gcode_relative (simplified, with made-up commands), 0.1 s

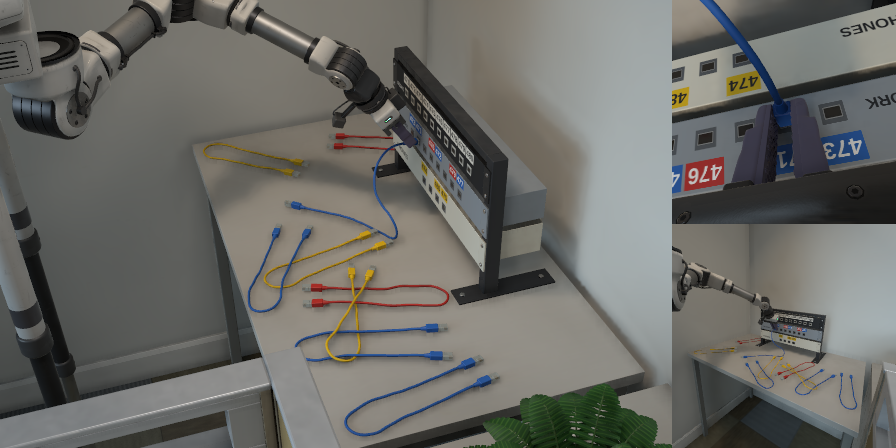R 912 48 167, 58 -2 -82, 3 100 0, 12. Base. Camera 298 -1448 1111, 23 78 -58, 95 -31 -4

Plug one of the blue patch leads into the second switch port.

G91 G1 X0.0 Y0.0 Z0.0 A0.0 B0.0 C0.0 S27.3
